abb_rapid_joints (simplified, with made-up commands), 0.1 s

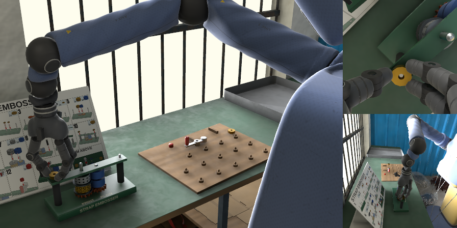R joints 113 -12 -108 76 -73 27 -39, 714 327 955, 0 0 -100, -79 -62 0, 17, tips 0 -22 176, 15 17 178, -15 19 178. Torso joints 591. Camera -291 751 1581, 70 -60 -40, -65 -76 0
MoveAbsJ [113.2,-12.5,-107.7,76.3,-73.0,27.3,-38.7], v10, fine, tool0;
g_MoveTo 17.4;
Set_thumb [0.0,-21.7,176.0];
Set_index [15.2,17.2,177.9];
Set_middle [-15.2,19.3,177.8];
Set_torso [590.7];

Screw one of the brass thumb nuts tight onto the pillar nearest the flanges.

MoveAbsJ [110.9,-11.9,-104.4,75.3,-76.8,24.5,-14.0], v150, fine, tool0;
g_MoveTo 2.8;
Set_thumb [0.0,-15.7,173.4];
Set_index [15.2,11.0,175.7];
Set_middle [-15.2,13.9,176.1];
Set_torso [589.9];
